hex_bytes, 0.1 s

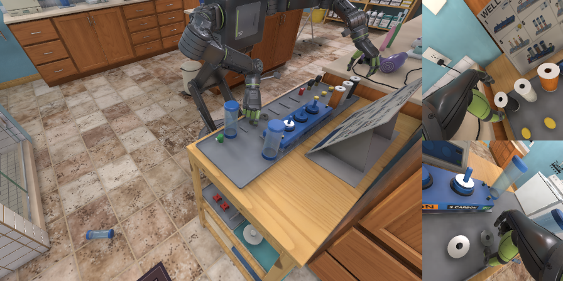R 174 566 703, 0 100 -1, -7 -1 -100, 38, tips 15 10 115, 15 83 114, 6 44 74, -10 40 66, -21 39 59. L 690 448 901, 2 100 -4, -61 4 79, 73, tips 15 -2 125, 24 -91 125, 6 -91 125, -10 -41 66, -21 -39 60. Base. Camera 1379, -2 70 71, 100 3 0

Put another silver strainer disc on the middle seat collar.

80B7FE858800800800AAB80C81F7DD80E7DD7D48008008008008008008008008008008008008008008003CE800800800800800800800800800800800800800800800800800800
